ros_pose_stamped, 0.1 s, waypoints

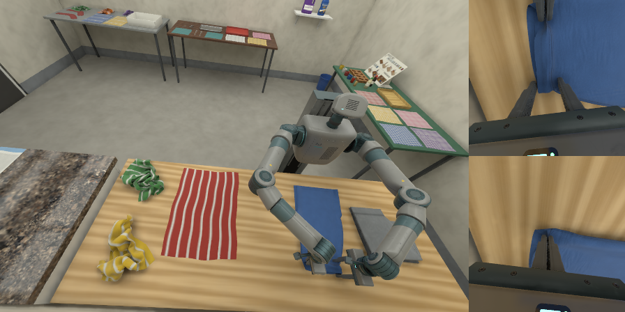R 714 -146 821, 0 24 -97, -100 1 0, 3. L 731 -3 815, -6 -5 -100, -100 1 6, 51. Base. Camera 865 -602 1752, -63 5 -77, -5 99 11
right_pose: {position: {x: 0.7138, y: -0.1464, z: 0.8211}, orientation: {x: -0.699, y: 0.705, z: 0.084, w: 0.086}}
right_gripper: {position: 0.0028}
left_pose: {position: {x: 0.7313, y: -0.0032, z: 0.8150}, orientation: {x: 0.705, y: -0.708, z: -0.005, w: 0.040}}
left_gripper: {position: 0.0513}
base: {forward: 0.0000, left: 0.0000, turn_left: 0.000}

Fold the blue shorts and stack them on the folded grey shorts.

right_pose: {position: {x: 0.7142, y: -0.1463, z: 0.8203}, orientation: {x: -0.699, y: 0.705, z: 0.085, w: 0.086}}
right_gripper: {position: 0.0003}
left_pose: {position: {x: 0.7283, y: -0.0032, z: 0.8110}, orientation: {x: 0.705, y: -0.708, z: -0.001, w: 0.043}}
left_gripper: {position: 0.0432}
base: {forward: 0.0000, left: -0.0003, turn_left: 0.000}
